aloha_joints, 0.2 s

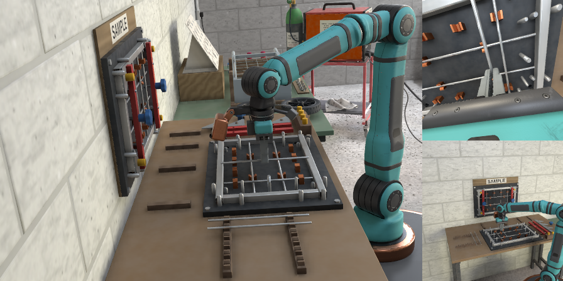R joints -41 -8 112 0 76 35, 442 330 87, 0 1 -100, -9 100 1, 5. Camera 380 1728 663, 14 -93 -34, -99 -12 -8
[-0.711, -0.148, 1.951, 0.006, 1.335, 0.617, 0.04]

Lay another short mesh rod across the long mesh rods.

[-0.637, -0.196, 2.015, -0.001, 1.321, 0.544, 0.00]
